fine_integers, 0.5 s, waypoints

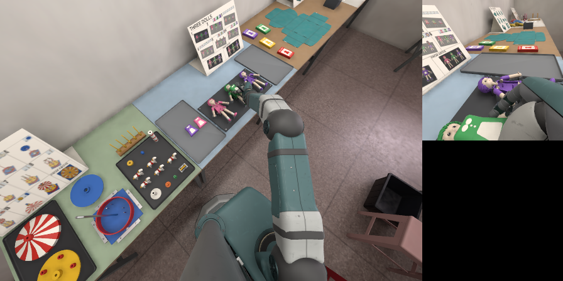R 508 665 871, -13 69 -71, 99 17 -2, 27, tips 16 18 124, 16 77 125, 7 45 63. Base. Head 53 66. Camera -24 221 1601, 24 33 -91, 80 -60 0
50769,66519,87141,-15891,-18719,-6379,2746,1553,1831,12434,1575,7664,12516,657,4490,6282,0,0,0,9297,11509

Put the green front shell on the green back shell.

50862,66445,86288,-15903,-18644,-6414,1250,1644,3154,12228,1675,6378,12321,657,4492,6272,20,0,4,9285,11503
